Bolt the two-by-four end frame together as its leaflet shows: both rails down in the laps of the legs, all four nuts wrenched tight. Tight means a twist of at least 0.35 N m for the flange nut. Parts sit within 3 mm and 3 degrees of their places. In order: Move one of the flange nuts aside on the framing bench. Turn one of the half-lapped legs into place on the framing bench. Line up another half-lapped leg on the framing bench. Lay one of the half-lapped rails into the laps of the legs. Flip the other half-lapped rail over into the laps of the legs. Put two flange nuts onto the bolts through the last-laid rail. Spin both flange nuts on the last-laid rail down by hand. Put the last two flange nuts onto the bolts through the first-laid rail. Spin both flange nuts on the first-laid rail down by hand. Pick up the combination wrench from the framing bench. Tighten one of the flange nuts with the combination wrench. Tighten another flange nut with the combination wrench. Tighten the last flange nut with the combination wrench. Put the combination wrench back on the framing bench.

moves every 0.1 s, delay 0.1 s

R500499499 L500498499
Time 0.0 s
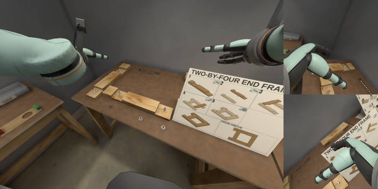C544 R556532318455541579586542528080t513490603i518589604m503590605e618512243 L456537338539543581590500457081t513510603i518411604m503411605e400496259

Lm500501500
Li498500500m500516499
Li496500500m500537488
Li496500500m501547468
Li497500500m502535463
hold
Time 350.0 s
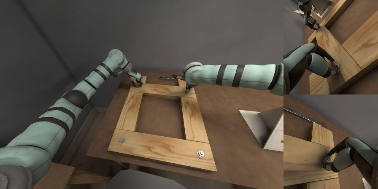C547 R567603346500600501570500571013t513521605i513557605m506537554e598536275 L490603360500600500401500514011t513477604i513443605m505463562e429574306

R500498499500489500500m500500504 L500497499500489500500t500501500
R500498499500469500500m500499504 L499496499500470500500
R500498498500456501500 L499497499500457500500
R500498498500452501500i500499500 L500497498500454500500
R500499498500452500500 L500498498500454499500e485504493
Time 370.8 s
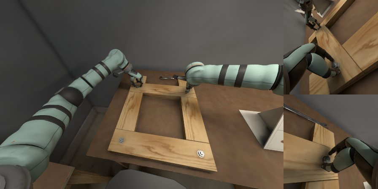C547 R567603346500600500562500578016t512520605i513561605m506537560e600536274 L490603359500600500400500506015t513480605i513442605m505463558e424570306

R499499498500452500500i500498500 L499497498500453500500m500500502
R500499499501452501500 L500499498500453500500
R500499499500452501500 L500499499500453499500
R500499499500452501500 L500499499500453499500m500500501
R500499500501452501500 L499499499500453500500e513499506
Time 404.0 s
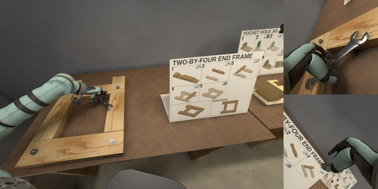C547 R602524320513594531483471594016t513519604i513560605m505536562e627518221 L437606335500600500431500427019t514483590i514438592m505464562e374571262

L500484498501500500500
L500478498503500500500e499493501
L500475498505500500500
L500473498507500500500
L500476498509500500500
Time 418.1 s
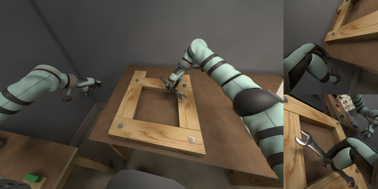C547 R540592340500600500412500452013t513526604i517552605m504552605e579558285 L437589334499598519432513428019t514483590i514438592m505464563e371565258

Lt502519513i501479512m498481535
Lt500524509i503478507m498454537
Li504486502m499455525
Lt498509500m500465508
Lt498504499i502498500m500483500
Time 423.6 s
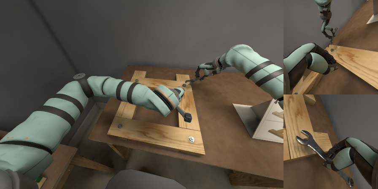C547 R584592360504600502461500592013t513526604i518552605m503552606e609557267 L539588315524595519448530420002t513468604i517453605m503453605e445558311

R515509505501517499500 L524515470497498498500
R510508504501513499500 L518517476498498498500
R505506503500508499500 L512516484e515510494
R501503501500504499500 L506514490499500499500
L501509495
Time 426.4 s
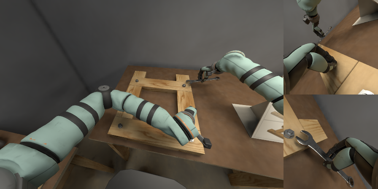C547 R592598364506600501491499600013t512526604i518552605m503552606e608559269 L553604300527595517452528417000t513462603i518456606m503457603e462570307

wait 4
L499508500
hold
hold
R499500504502496499500
R498503507503492498500
R497505506503493499500
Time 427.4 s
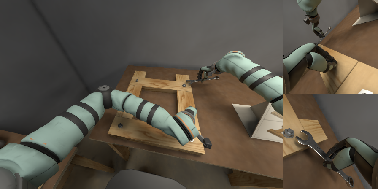C547 R592599365507600503486497599013t512526604i518552605m503552606e608560269 L553604300527595516452528417000t513461603i518456606m503456604e462570307

R497506503502496499500
R496505499
R495503497
R494500497 L499509499
R493499497
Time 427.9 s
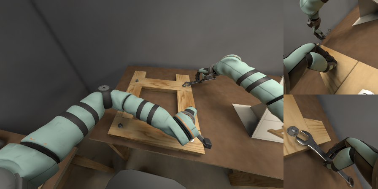C547 R590602366508600506481496598013t512526604i518552605m503552606e607562269 L553604300527595516452528417000t513461603i518456606m503457604e462570307

R492499496
R492499496
R492499497
R493499497
R495499497
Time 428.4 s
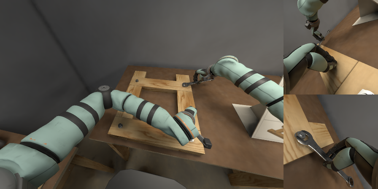C547 R586602364508600506481495598013t512526604i518552605m503552606e608562268 L553604300527595517452528417000t513461603i518456606m503456604e463570307

hold
R498498500
hold
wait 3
R500499499
R500500500
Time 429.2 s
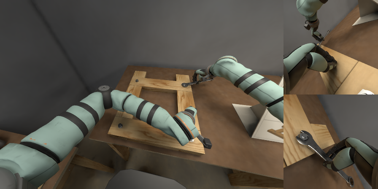C547 R585602364508600506481496598013t512526604i518552605m503552606e608562268 L553604300527595517452528417000t513461603i518456606m503456604e463570307

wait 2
R500498500
Rt502511497m501495498
hold
R500499498500503500500
R500499496500506500500
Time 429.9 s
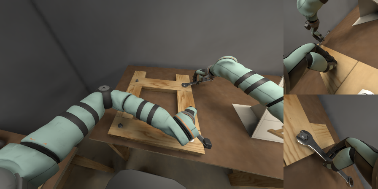C547 R585602364508600506481496598013t512526604i518552605m503552606e608562268 L553604300527595517452528417000t513461603i518456606m503456604e463570307

R500499493500510501500
R501499490500515501500
R500499488500517501500
R499499488500517501500
R499499488499518501500e502495499
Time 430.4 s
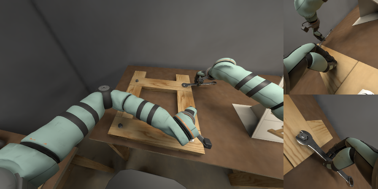C547 R586603359507600505503495600013t513526604i518552605m503552606e611562266 L553604300527595517452528417000t513461603i518456606m503457604e463570307

R498499488499518501500
R497499488500518500500
R496499488500518500500
R495499488500517501500
R495499490500516501500
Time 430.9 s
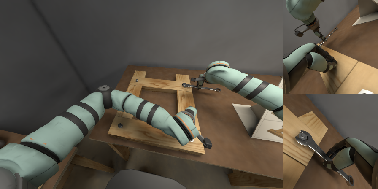C547 R585603352507600502537495593013t513526604i518552605m503552606e612560265 L553603300527595517452528417000t513461603i518456606m503457604e463570307

R495499492500512500500
R496499495499508500500
hold
R499499499
R499499499500500500500m500494497
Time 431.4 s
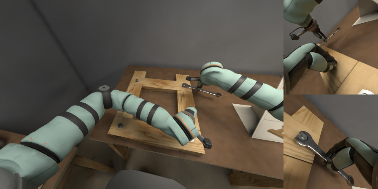C547 R583603349507600501555496584013t512527604i518552605m503553606e610560267 L553603300527595517452528417000t513461603i518456606m503457604e463570307

hold
hold
R498499498500502500500
R497499496500506500500
R495499493500511500500
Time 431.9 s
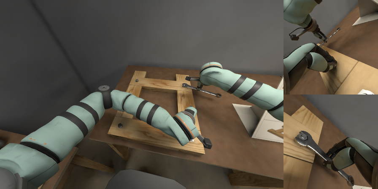C547 R583603348507600501557496582013t512527604i518552605m503553605e610560267 L553603300527595517452528417000t513461603i518456606m503457604e462570307

R493499491500514500500
R492499491499516500500
R492499492499516500500
R493499494500512500500
R494499495500507500500
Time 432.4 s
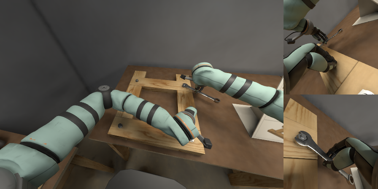C547 R580603344506600499577496564013t512527604i518553605m503553605e606559270 L553603300527595516452528417000t513461603i518456606m503457603e463570306

R496499497499504500500
hold
hold
R501499500500496500500
R503499502500493500500
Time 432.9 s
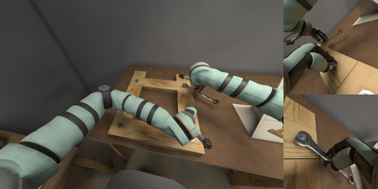C547 R579603343507600499580495560013t512527604i518553605m503554606e605559272 L553603300527595516452528417000t513461603i518456606m503457603e463570306

R502499502499494500500
R502499501
R502499500
R503499498
R506498496
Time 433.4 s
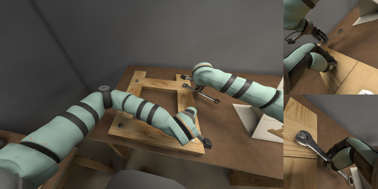C547 R580603344507600498575496566013t513526604i518552605m503553605e607559270 L553603300527595517452528417000t513461603i518456606m503457603e463570307

R509498494
R510498492
R510497493
R508493495500500500500
R504489497
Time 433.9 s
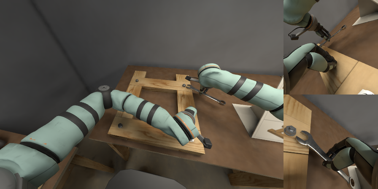C547 R585602341507600499575496566013t513526604i518552605m503552605e611559267 L553603300527595517452528417000t513461603i518456606m503457603e463570307

R502491499
hold
hold
hold
R500499503500496500500
R501498507500491500500
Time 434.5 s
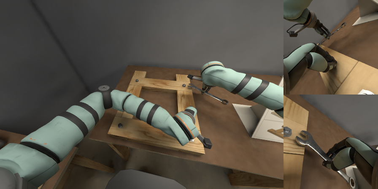C547 R586600340507600499575496566013t513526604i518552605m503552605e612557266 L553603300527595517452528417000t513461603i518456606m503457603e463570307

R502497513500485499500
R502498518500480499500
R503498520500477500500
R504498521500476500500
R504497522501475499500
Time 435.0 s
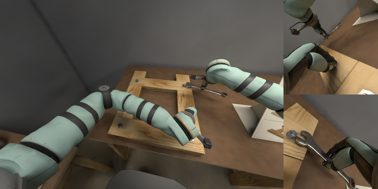C547 R588599348507600500552496586013t513526604i518552605m503552605e613559265 L553603300527595517452528417000t513461603i518456606m503457603e463570307

R503497522501475499500
R503498521500475499500
R504498521500476499500
R504497521501476500500t500511496i500492497
R503498519501478500500
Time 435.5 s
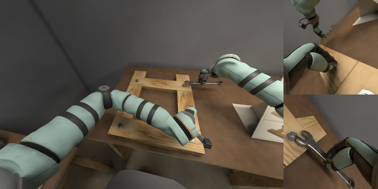C547 R590599359508600503511496599013t513526604i518552605m503552605e611561266 L553603300527595517452528417000t513461603i518456606m503457603e463570307

R502498515501483500500
R501497510500489499500
R500498504500495499500
hold
hold
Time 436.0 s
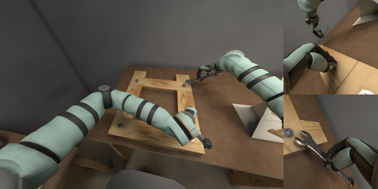C547 R591598367508600505480496598013t513526604i518551605m503552605e606561270 L553603300527595517452528417000t513461603i518456606m503457603e463570306

R499501501499499500500
R498504502498498500500
R498505503498498501500
R498504502498498501500
R497503500
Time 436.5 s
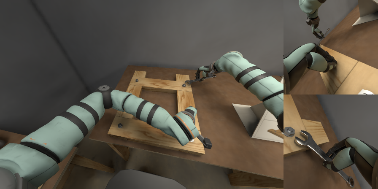C547 R591600368507600504477498597013t513526604i518551605m503552605e604562272 L553603300527595517452528417000t513461603i518456606m503457603e463570307

R496502498t500512496i500494498m500496499
R494501496
R493501496
R492500496
R492499496
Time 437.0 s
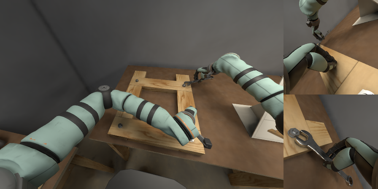C547 R588602367507600503476499597013t512526604i519552605m503552605e604563272 L553603300527595517452528417000t513461603i518456606m503457603e463570307

R493499496
R494499496
R495499497
hold
hold
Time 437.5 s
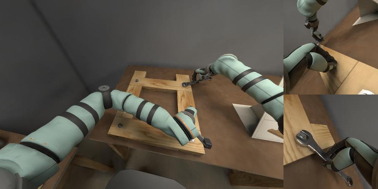C547 R585602365507600503476499597013t512526604i519552605m503552606e606563270 L553603300527595517452528417000t513461603i518456606m503457603e463570307

Rt502511497i499493498m501495498
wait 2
R499498498500502500500e501496501
R499499496500505500500
R500499494500508500500
R501499492499511500500
